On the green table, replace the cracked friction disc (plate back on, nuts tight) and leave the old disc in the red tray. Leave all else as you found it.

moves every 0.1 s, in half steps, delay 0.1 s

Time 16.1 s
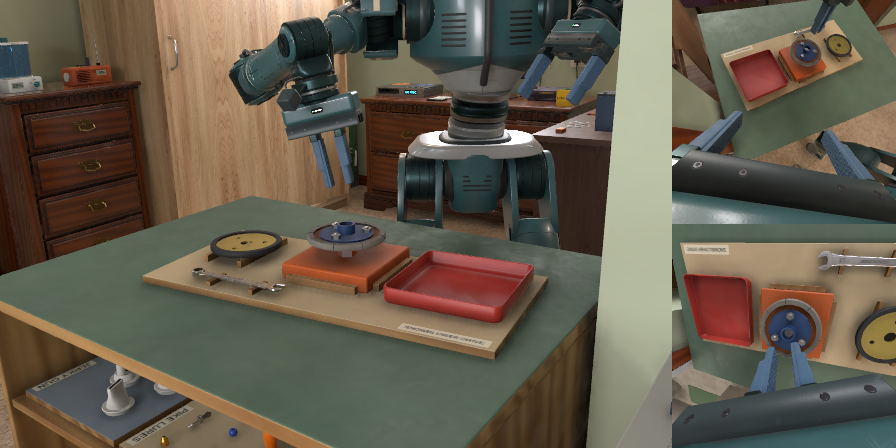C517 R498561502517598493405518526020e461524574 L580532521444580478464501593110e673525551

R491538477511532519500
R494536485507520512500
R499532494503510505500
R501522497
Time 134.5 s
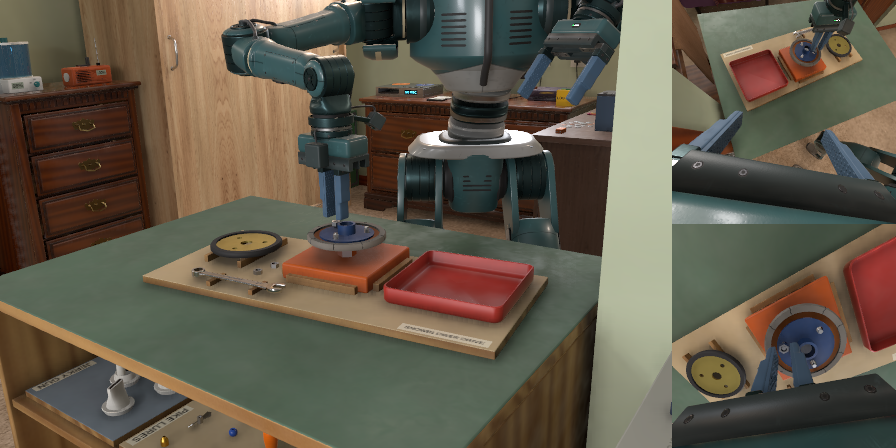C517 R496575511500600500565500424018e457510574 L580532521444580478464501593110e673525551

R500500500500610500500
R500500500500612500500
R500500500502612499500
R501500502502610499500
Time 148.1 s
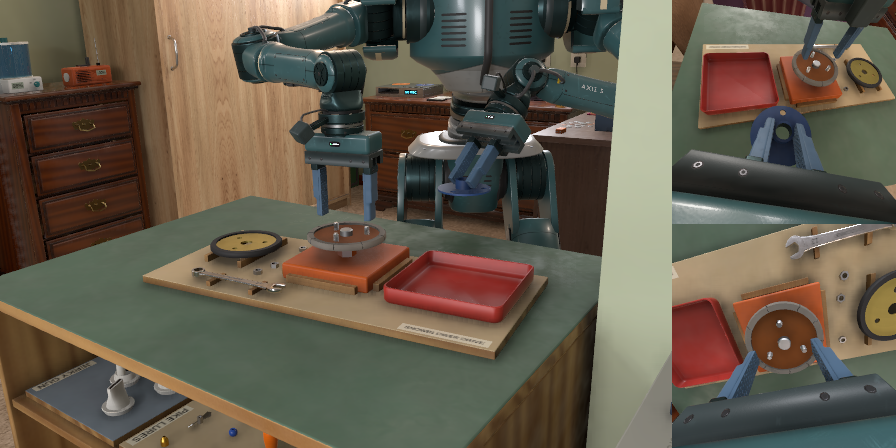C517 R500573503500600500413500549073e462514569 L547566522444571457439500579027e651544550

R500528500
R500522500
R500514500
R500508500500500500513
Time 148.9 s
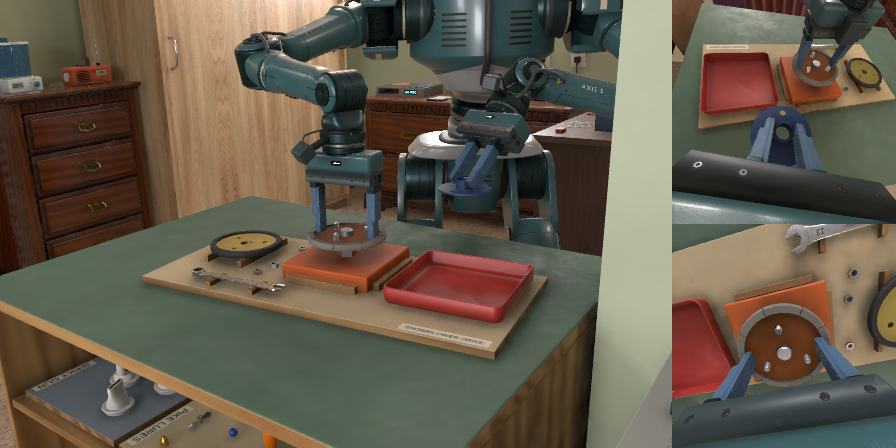C517 R500580503500600500413500549083e463516568 L547565522444571457439500579027e651543550

hold
R500500500
R500496500
R500488500
R500480500
R502470499
R502468499
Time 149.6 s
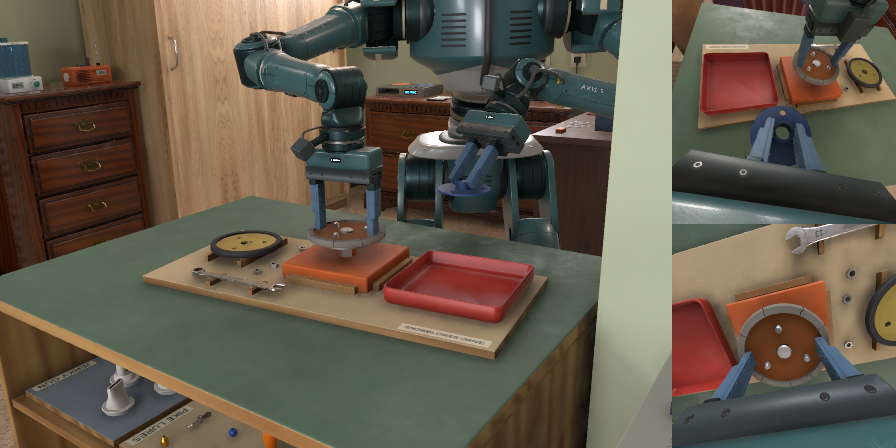C517 R500578503500600500413500549083e463516569 L547566522444571457439500579027e651544550

R500470500
R500478500
R500488500
hold
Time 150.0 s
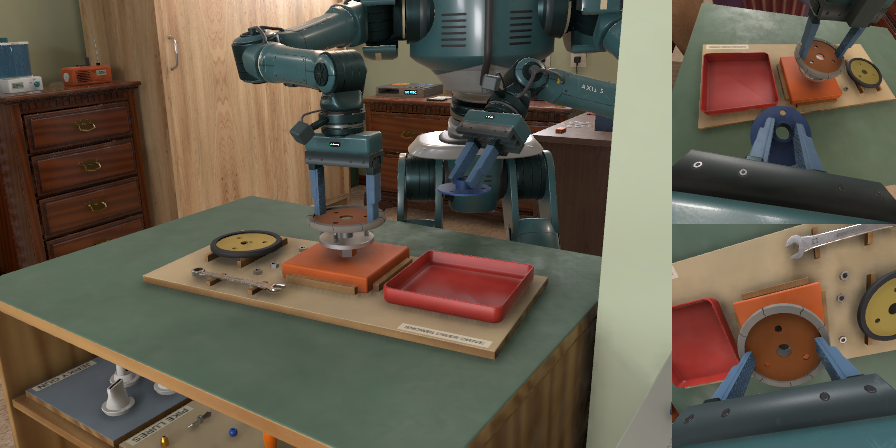C517 R500572503500600500413500549083e462513569 L547566522444571457439500579027e651543550

hold
R510498494
R522498487
R538498478e529496471
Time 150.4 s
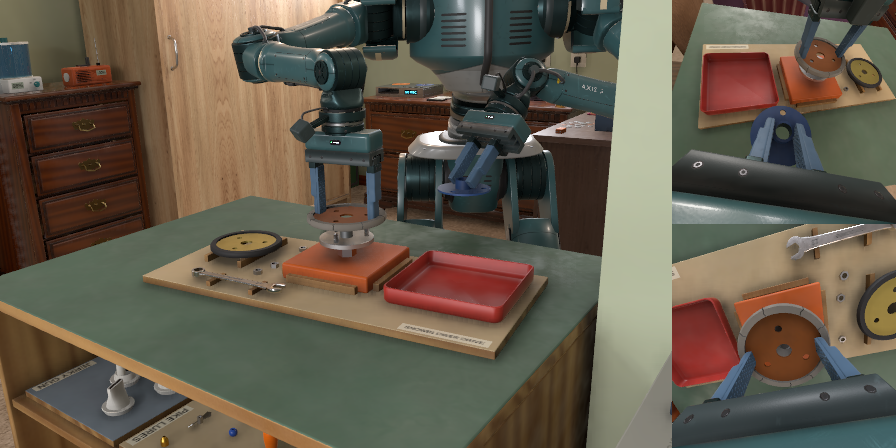C517 R500572503500600500413500549083e463513568 L547566522444571457439500579027e651543550

R553498468e542494461
R569498456
R582500449
R585502447500500500500
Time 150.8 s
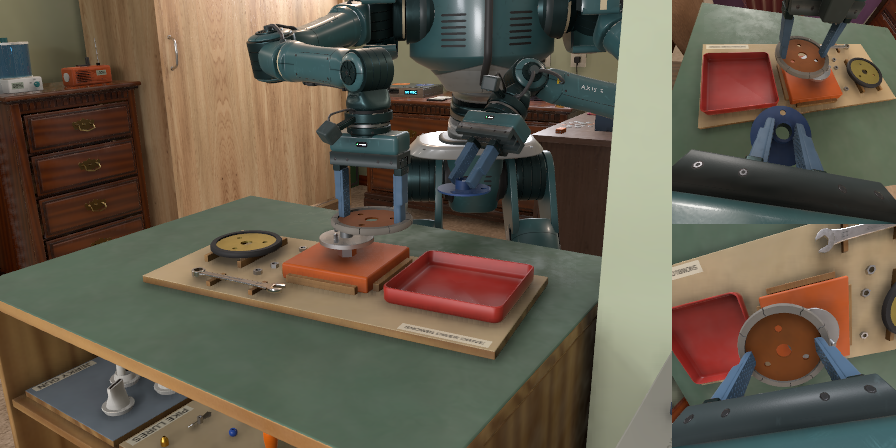C517 R511572496500600500413500549083e472513560 L547566522444571457439500579027e651544550

R584508450
R579520453
R571532455
R556546465
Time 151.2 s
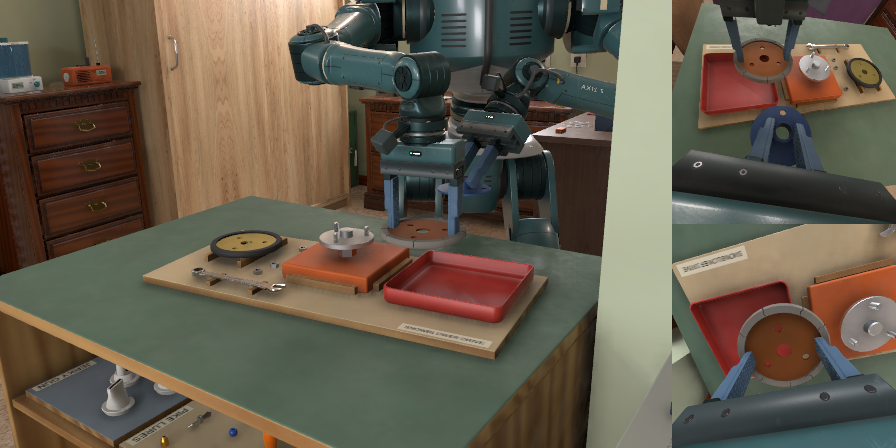C517 R529574485500600500413499549083e492514550 L547566522444571457439500579027e651544550

R540558476
R522560487
R510552494
R501540497500500500500
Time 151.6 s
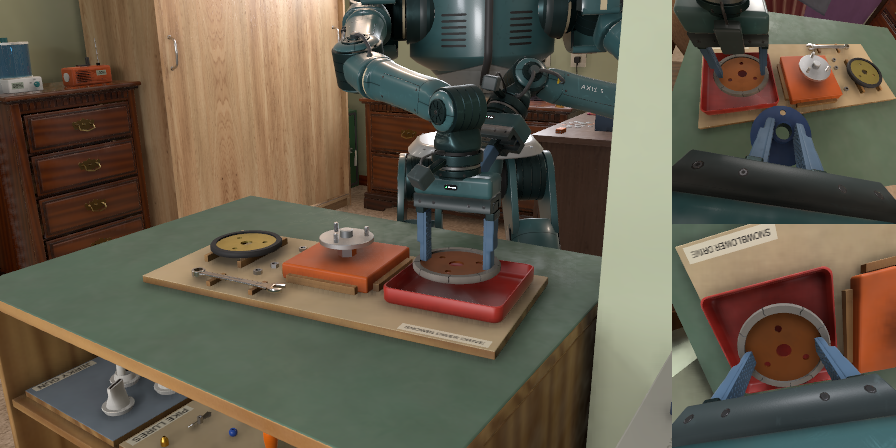C517 R539585479500600500413500549083e509518547 L547566522444571457439500579027e651544550

R500526500
R500514500
R500506500
R500506500
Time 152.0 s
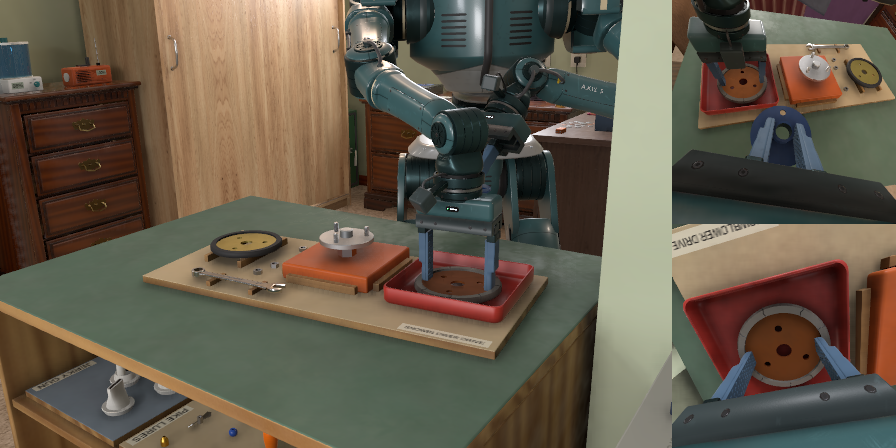C517 R539591478499600500413500549083e513520547 L547565522444571457439500579027e651544550

hold
hold
R500506500500500500490
hold
hold
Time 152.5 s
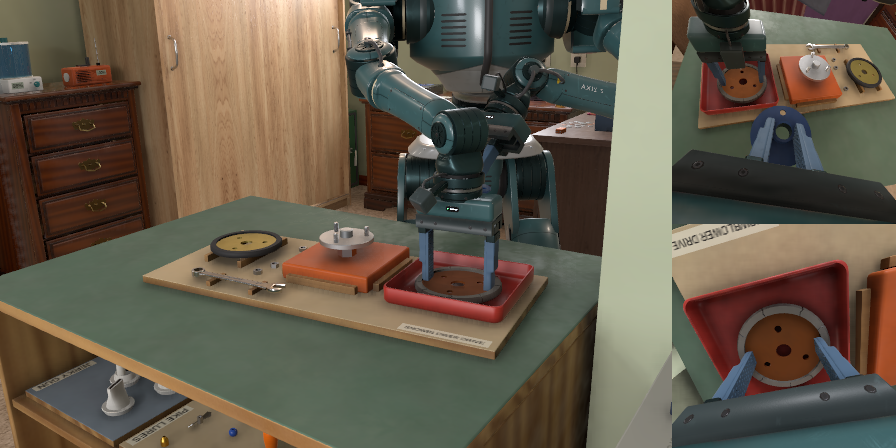C517 R539591478499600500413499549077e513520547 L547566522444571457439500579027e651544550

hold
R500504500
R500498500
R500482500
R498460501
R497442502
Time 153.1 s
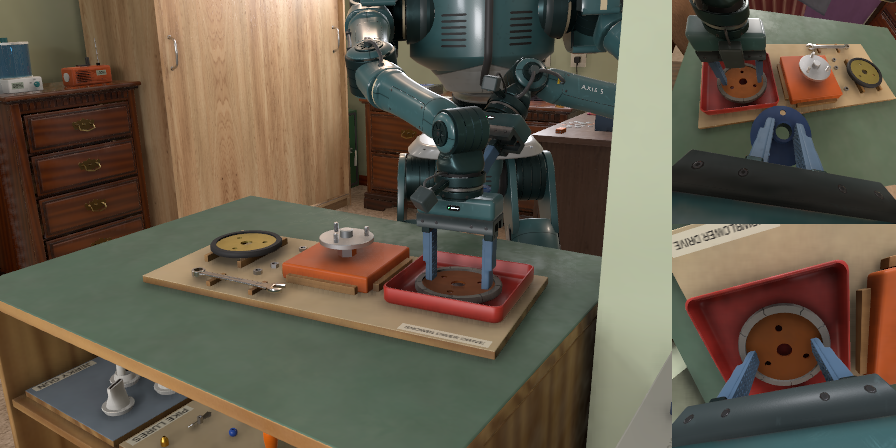C517 R539590478499600500413499549073e512520547 L547566522444571457439500579027e651544550

R491430505
R478430513501500497500
R457442526
R436464538
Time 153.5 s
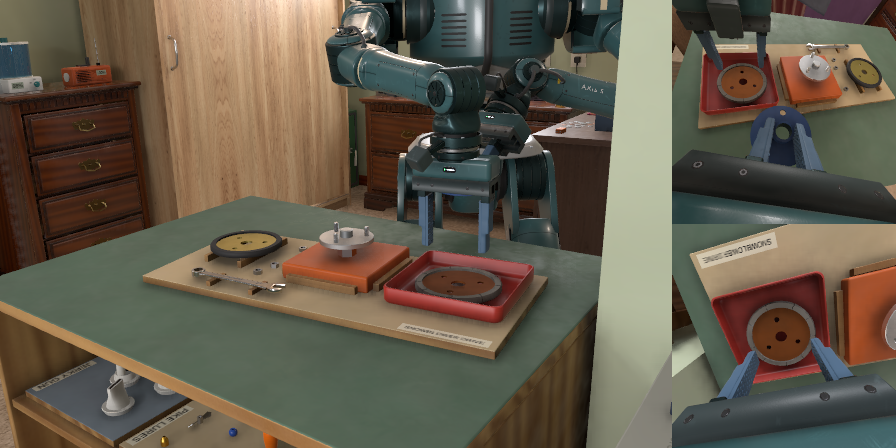C517 R537576480500600500413500549073e503514547 L547565522444571457439500579027e651544550

R419484548500502500500
R409496554
R405500556
R405502556
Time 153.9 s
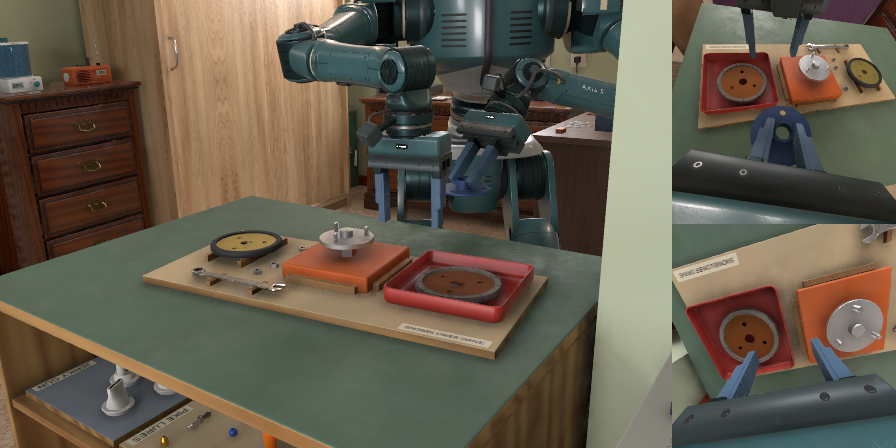C517 R520571490500600499413501550073e481513554 L547566522444571457439500579027e651544550

R405502556
R405502556
R405500556
R405500556501500502500
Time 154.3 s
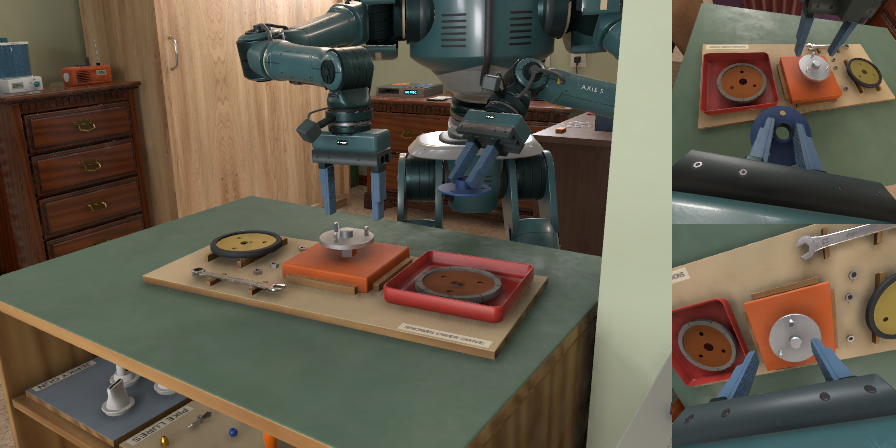C517 R500572502501600500413501550073e463512567 L547566522444571457439500579027e651544550

R407500555
R407500555
R405500556
R407504555
